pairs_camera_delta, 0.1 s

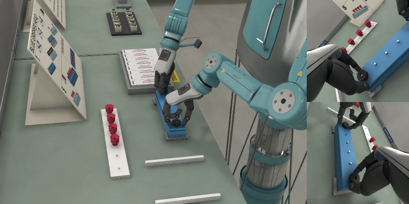R 35 -43 1455, -3 84 54, -47 47 -75, 11, tips 12 28 125, 17 64 125, 6 44 69. L 71 59 1297, -3 84 54, 100 -2 8, 17, tips 15 -25 124, 15 -69 125, 7 -43 75. Base. Camera 805, 3 -84 -54

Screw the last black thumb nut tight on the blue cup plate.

R: position x=+0 y=+0 z=+0 rotation rx=+0.1 ry=+0.1 rz=+0.0 grip=-11 thumb thumb_x=+6 thumb_y=+1 thumb_z=-1 index index_x=-2 index_y=+1 index_z=+0 middle middle_x=+0 middle_y=+0 middle_z=-1 | L: position x=+0 y=+0 z=+0 grip=+1 thumb thumb_x=+1 thumb_y=+0 thumb_z=+0 index index_x=+1 index_y=+0 index_z=+0 middle middle_x=+0 middle_y=+0 middle_z=+0
